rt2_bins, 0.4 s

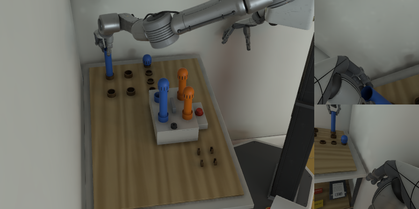R 275 -204 900, 5 33 -94, 99 -11 1, 104, tips 9 -10 133, 25 112 135, 7 113 135, -11 113 131. L 776 152 963, 0 0 -100, -76 66 0, 22, tips 15 -31 134, 26 -70 136, 6 -68 135, -11 -43 68. Base. Camera -49 1509 2079, 29 -68 -68, -92 -39 -1

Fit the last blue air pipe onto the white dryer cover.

0 128 128 128 128 128 128 0 128 128 128 128 128 128 128 128 128 128 128 128 121 131 154 128 128 126 239 128 128 128 128 130 127 128 130 127 128 127 124 128 128 128
